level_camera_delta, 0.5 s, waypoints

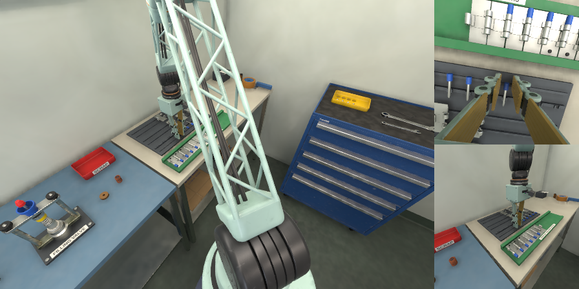R -215 684 795, 0 100 0, -55 0 -84, 26. Camera 726, 0 70 72, 100 0 0

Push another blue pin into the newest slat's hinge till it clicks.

R500505500500500500474
